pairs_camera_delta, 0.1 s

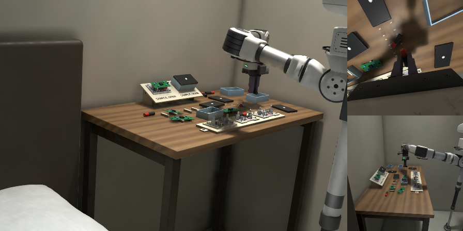R 338 -107 2003, -8 96 26, 83 -8 55, 13. Base. Camera 480, 9 -96 -27

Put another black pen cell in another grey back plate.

position x=+7 y=+12 z=-37 rotation rx=-2.4 ry=+21.6 rz=+6.0 grip=-13
